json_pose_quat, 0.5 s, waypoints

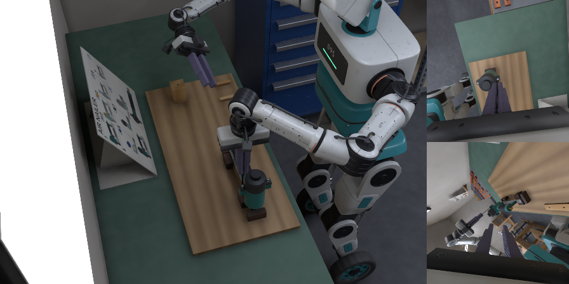R 510 -99 252, -15 94 -31, -70 -32 -63, 26. L 513 265 254, 0 0 -100, 100 -6 0, 3. Base. Camera 817 1167 1487, -16 -63 -76, -96 27 -3
{"right": {"position": [0.510, -0.099, 0.252], "rotation": [0.515, -0.763, 0.272, 0.280], "gripper": 0.026}, "left": {"position": [0.513, 0.265, 0.254], "rotation": [0.000, -0.727, -0.686, 0.000], "gripper": 0.003}, "base": [0.000, 0.000, 0.000]}

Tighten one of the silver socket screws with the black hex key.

{"left": {"position": [0.513, 0.264, 0.256], "rotation": [0.003, -0.257, -0.966, 0.002], "gripper": 0.004}}
